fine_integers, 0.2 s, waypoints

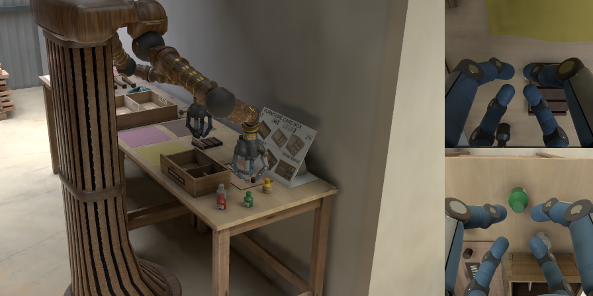R 449 -437 999, 0 0 -100, -71 71 0, 50, tips 0 -35 179, 35 0 179, 0 35 179, -35 0 179. L 571 194 959, 0 0 -100, -70 72 0, 24, tips 0 22 179, 22 0 179, 0 -22 179, -22 0 179. Base. Camera -843 -2199 2045, 50 77 -39, 84 -54 1
44864,-43733,99874,-12001,29027,-16,5005,0,-3510,17890,3455,2,17886,1,3455,17884,-3455,3,17884,57061,19353,95870,11837,-29071,61,2383,0,2166,17863,2172,10,17883,-17,-2176,17856,-2236,-10,17908,0,0,0

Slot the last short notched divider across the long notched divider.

44858,-43738,99836,-12003,29027,-12,5061,0,-3505,17918,3494,2,17900,1,3494,17898,-3493,3,17899,59115,23541,94974,11857,-29097,44,2391,0,2162,17866,2244,34,17886,49,-2173,17858,-2283,-41,17823,-1,-11,-3
